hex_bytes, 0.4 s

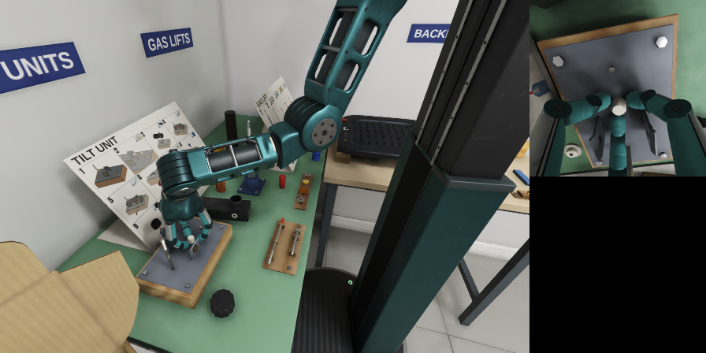R -191 465 411, 0 100 0, 55 0 -83, 22, tips 0 -19 153, 18 10 152, -17 10 152. Base. Camera 529, -1 57 82, 100 1 0

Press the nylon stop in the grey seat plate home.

8008007A0800800800DCF80081D8007DB7E980081B7EF800800800800
